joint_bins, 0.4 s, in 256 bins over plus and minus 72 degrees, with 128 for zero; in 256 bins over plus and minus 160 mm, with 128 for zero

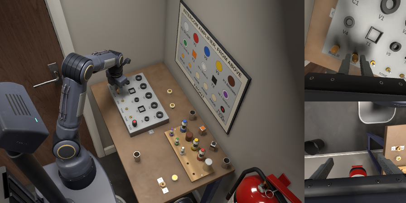R joints -19 -7 -18 107 -22 80 4, 329 -300 222, 0 0 -100, -3 100 0, 110. L joints -7 23 -55 98 6 54 157, 369 475 76, 0 0 -100, 39 -92 0, 23. Torso joints 495. Camera 166 -464 1224, 23 56 -80, 92 -39 0

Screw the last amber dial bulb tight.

128 128 128 128 128 128 128 255 128 128 128 128 128 128 128 32 128
